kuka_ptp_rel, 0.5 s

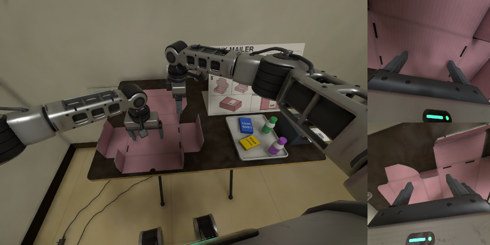R joints 79 13 -87 56 81 -84 -39, 562 -90 102, 0 0 -100, -99 14 0, 84. L joints 70 19 -92 80 73 -79 55, 468 59 32, 0 0 -100, 13 99 0, 100. Torso joints 380. Base. Head -12 50. Camera 115 -16 512, 63 -13 -77, -21 -98 0

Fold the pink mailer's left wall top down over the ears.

R: PTP_REL {A1 -0.01, A2 0.26, A3 -0.06, A4 0.61, A5 -0.24, A6 0.14, A7 -0.51}
